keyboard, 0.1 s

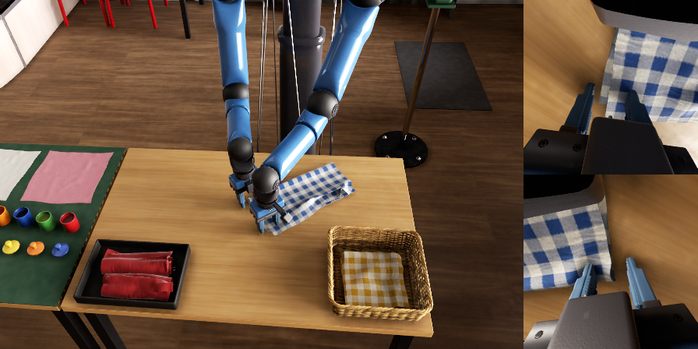R -80 1142 994, 6 100 -3, -87 4 -49, 43. L -18 1142 890, 1 100 7, 87 -5 49, 44. Base. Camera 1156, -2 72 70, 100 3 0

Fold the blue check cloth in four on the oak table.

R> d1 w1 x15 L> d2 w1 x16
